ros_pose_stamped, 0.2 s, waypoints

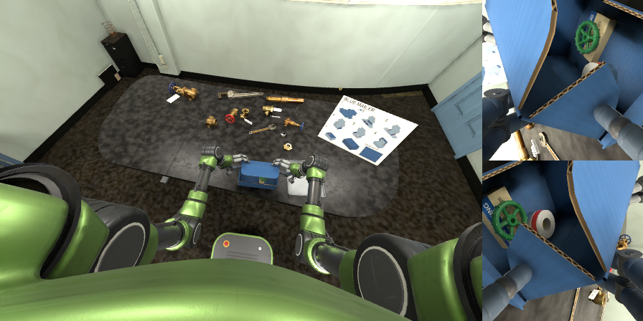R 541 -138 894, 32 79 -52, 20 48 86, 55, tips 0 -36 146, 12 36 146, -12 35 147. L 543 52 894, 31 -80 -52, -19 48 -86, 55, tips 0 37 145, 12 -36 147, -12 -35 147. Base. Camera 100 8 1695, 50 6 -87, 13 -99 0
right_pose: {position: {x: 0.5407, y: -0.1384, z: 0.8938}, orientation: {x: 0.168, y: 0.854, z: 0.483, w: 0.091}}
right_gripper: {position: 0.0551}
right_thumb: {thumb_x: 0.0000, thumb_y: -0.0364, thumb_z: 0.1459}
right_index: {index_x: 0.0115, index_y: 0.0363, index_z: 0.1464}
right_middle: {middle_x: -0.0115, middle_y: 0.0352, middle_z: 0.1467}
left_pose: {position: {x: 0.5425, y: 0.0525, z: 0.8938}, orientation: {x: -0.159, y: 0.856, z: -0.484, w: 0.088}}
left_gripper: {position: 0.0553}
left_thumb: {thumb_x: 0.0000, thumb_y: 0.0368, thumb_z: 0.1454}
left_index: {index_x: 0.0115, index_y: -0.0362, index_z: 0.1469}
left_middle: {middle_x: -0.0115, middle_y: -0.0350, middle_z: 0.1468}
base: {forward: 0.0000, left: 0.0000, turn_left: 0.000}

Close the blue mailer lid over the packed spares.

right_pose: {position: {x: 0.5229, y: -0.1350, z: 0.8730}, orientation: {x: 0.078, y: 0.871, z: 0.463, w: 0.144}}
right_gripper: {position: 0.0537}
right_thumb: {thumb_x: 0.0000, thumb_y: -0.0356, thumb_z: 0.1462}
right_index: {index_x: 0.0115, index_y: 0.0356, index_z: 0.1464}
right_middle: {middle_x: -0.0115, middle_y: 0.0353, middle_z: 0.1466}
left_pose: {position: {x: 0.5256, y: 0.0492, z: 0.8730}, orientation: {x: -0.070, y: 0.872, z: -0.463, w: 0.139}}
left_gripper: {position: 0.0541}
left_thumb: {thumb_x: 0.0000, thumb_y: 0.0359, thumb_z: 0.1462}
left_index: {index_x: 0.0115, index_y: -0.0352, index_z: 0.1459}
left_middle: {middle_x: -0.0115, middle_y: -0.0353, middle_z: 0.1468}
base: {forward: 0.0000, left: -0.0001, turn_left: 0.000}
